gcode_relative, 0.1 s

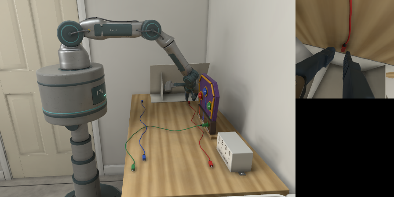R 565 490 37, -14 63 -77, -97 -23 -1, 28. Base. Camera 746 -1020 562, -28 90 -32, 96 29 -3

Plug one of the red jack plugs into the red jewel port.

G91 G1 X-0.1 Y-0.3 Z-1.9
